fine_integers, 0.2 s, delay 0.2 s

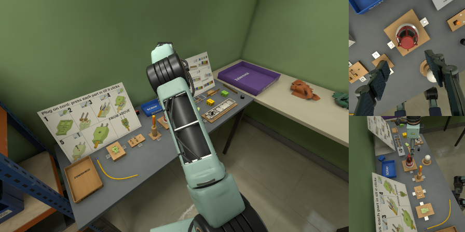R 678 4 1001, -1 0 -100, 14 -99 -1, 69. Camera 0 117 1519, 71 -16 -68, -22 -97 0
67787,354,100077,-31292,-2181,209,6863

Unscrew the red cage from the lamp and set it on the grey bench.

70510,-395,99351,-31361,1469,78,6863
